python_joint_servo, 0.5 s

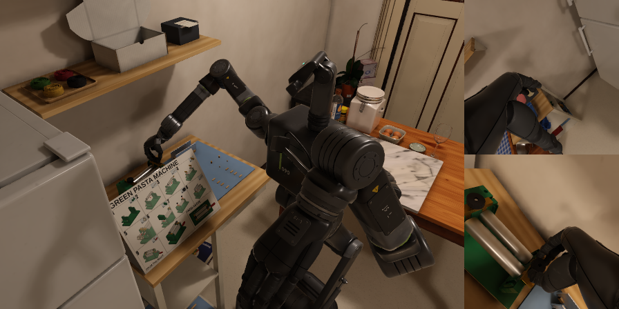R joints 52 110 -84 107 49 -44 83, 261 -654 146, -1 0 -100, 55 -84 0, 20, tips 21 28 124, 19 65 126, 1 61 126, -10 41 62, -22 41 56. L joints 114 36 -48 63 63 -113 17, 514 322 622, 0 0 -100, -100 0 0, 96, tips 15 12 123, 21 -106 124, 4 -106 125, -13 -107 122, -28 -104 102. Torso joints 361. Base. Camera 746 514 1090, -50 -62 -61, -77 63 -2
right.servo_j([0.907, 1.925, -1.463, 1.872, 0.857, -0.760, 1.442])
right.gripper.move(0.020)
right.move_thumb(0.021, 0.028, 0.124)
right.move_index(0.019, 0.065, 0.126)
right.move_middle(0.001, 0.061, 0.126)
right.move_ring(-0.010, 0.041, 0.062)
right.move_little(-0.022, 0.041, 0.056)
left.servo_j([1.984, 0.628, -0.844, 1.096, 1.098, -1.979, 0.295])
left.gripper.move(0.096)
left.move_thumb(0.015, 0.012, 0.123)
left.move_index(0.021, -0.106, 0.124)
left.move_middle(0.004, -0.106, 0.125)
left.move_ring(-0.013, -0.107, 0.122)
left.move_little(-0.028, -0.104, 0.102)
torso.move(0.361)
base.move(0.000, 0.000, 0.000)

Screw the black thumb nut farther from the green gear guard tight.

right.gripper.move(0.026)
right.move_thumb(0.007, 0.025, 0.124)
right.move_index(0.032, 0.061, 0.126)
right.move_middle(0.012, 0.070, 0.126)
right.move_ring(-0.010, 0.041, 0.061)
